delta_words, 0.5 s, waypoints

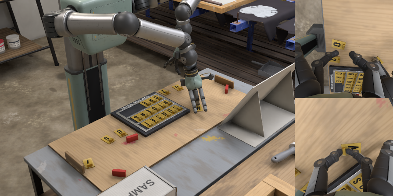R 204 953 1556, 18 98 -4, 7 -5 -100, 7, tips 0 -12 145, 23 100 132, 0 12 147, -23 102 129. L 149 886 1722, 0 100 0, 68 0 -73, 26, tips 0 23 145, 23 -102 129, 0 -21 146, -23 -102 129. Base. Camera 987, -2 51 86, 100 3 0

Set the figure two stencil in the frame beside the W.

R up 3 close 7t500521488i500495505m500469481r500494506 L left 19 down 3 near 12 tipleft 1 close 1t500500500i500500500m500501500r500500500 B500500500
